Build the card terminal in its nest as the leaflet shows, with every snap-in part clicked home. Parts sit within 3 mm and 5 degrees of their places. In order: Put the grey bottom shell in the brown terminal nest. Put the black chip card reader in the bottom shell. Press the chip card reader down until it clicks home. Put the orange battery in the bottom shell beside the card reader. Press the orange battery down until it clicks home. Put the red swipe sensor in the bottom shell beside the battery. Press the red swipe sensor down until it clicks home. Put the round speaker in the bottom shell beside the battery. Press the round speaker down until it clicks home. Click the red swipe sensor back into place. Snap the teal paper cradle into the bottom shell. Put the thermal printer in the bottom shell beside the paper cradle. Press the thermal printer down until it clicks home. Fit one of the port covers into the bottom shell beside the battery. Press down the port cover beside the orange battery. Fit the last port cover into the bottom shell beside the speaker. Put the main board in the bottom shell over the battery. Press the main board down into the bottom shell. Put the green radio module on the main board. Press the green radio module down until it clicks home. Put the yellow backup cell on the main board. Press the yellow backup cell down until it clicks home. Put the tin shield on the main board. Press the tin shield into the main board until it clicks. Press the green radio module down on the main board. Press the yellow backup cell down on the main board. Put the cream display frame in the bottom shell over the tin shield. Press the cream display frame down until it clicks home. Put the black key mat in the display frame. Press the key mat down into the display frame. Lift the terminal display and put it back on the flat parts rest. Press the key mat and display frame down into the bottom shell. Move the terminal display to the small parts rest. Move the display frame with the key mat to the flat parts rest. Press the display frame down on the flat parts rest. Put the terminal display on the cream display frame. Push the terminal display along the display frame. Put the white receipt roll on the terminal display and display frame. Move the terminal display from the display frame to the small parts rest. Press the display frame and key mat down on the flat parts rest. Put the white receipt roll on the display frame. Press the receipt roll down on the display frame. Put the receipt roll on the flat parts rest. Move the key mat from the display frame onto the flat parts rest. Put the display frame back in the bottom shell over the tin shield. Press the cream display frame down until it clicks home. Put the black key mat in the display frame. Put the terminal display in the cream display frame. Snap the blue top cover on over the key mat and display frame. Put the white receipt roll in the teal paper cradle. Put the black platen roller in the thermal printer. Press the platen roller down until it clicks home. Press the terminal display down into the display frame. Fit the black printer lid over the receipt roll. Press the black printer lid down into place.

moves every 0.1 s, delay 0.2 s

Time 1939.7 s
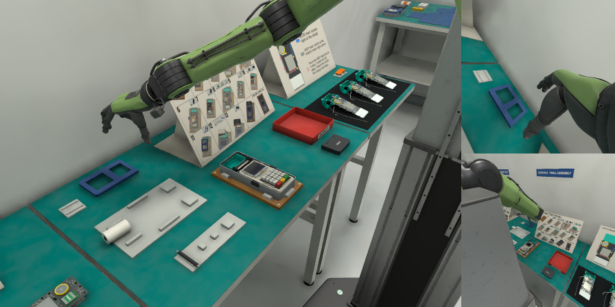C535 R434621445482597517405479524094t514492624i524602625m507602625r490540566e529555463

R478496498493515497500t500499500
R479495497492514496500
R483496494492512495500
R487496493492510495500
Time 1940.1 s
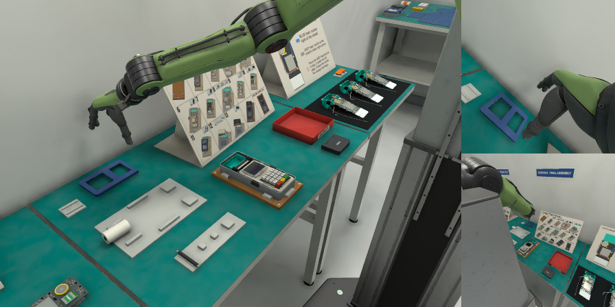C535 R423620444489599511413485546096t515490624i524603625m507603625r490540566e519554448

R492497493493507495500
R496497495495505497500
R499498497
hold
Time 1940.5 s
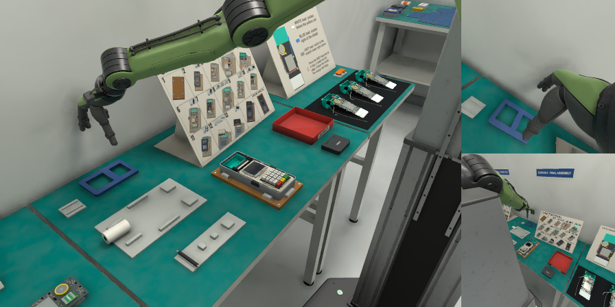C535 R417618440498600501420498560096t515490624i524603625m507603625r490540566e508544434

R501500501500500500500
hold
hold
R500500499
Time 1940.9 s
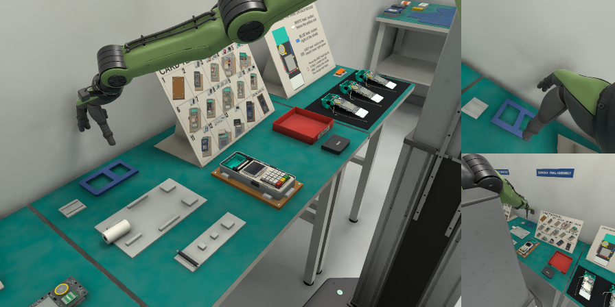C535 R417618440499600499421500561096t515490624i524603625m507603625r490540566e507543432

R500504500e499502499
R500511500e499510499
R500519500e499518499
R500526500e499521498
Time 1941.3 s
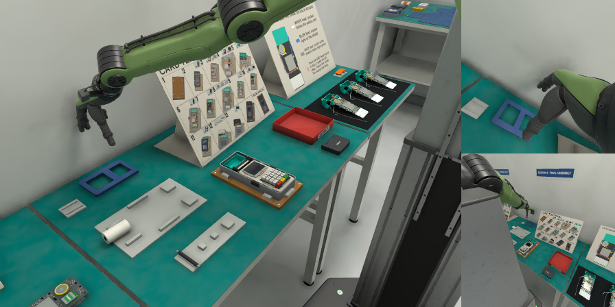C535 R417618439499600499421500561096t515490624i524603625m507603625r490540566e507543432

R500529500e499522498
R499528499e499523498
R500525499e500523499
R499523499e500523500
